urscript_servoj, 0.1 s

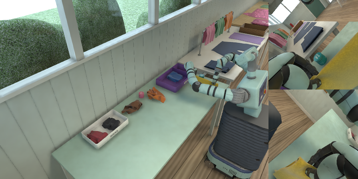R joints 87 59 -55 132 116 -77 26, 363 -37 144, -1 -5 -100, 3 100 -5, 3, tips 13 36 102, 18 51 105, 3 52 105. L joints 95 33 -59 67 132 -78 -21, 585 -48 144, -1 -12 -99, 3 99 -12, 2, tips 13 -35 102, 18 -51 104, 4 -50 105. Torso joints 158. Base. Camera -105 1631 1267, 54 -59 -59, -76 -65 -5
servoj([1.5239, 1.0279, -0.9601, 2.3012, 2.0265, -1.3396, 0.4532]) # right
rq_move(247) # right
set_thumb([0.013, 0.036, 0.102]) # right
set_index([0.018, 0.051, 0.105]) # right
set_middle([0.003, 0.052, 0.105]) # right
servoj([1.6616, 0.5678, -1.0265, 1.1633, 2.3063, -1.3688, -0.3664]) # left
rq_move(248) # left
set_thumb([0.013, -0.035, 0.102]) # left
set_index([0.018, -0.051, 0.104]) # left
set_middle([0.004, -0.050, 0.105]) # left
set_torso([0.158])
set_base([0.000, 0.000, 0.0000])

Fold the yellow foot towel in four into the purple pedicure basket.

servoj([1.5230, 0.9934, -0.9847, 2.2943, 1.9893, -1.3445, 0.4612]) # right
rq_move(255) # right
set_thumb([0.014, 0.046, 0.098]) # right
set_index([0.017, 0.042, 0.101]) # right
set_middle([0.004, 0.046, 0.103]) # right
servoj([1.6268, 0.5918, -1.0184, 1.1953, 2.2879, -1.3419, -0.3776]) # left
rq_move(255) # left
set_thumb([0.015, -0.046, 0.098]) # left
set_index([0.017, -0.042, 0.102]) # left
set_middle([0.004, -0.046, 0.103]) # left
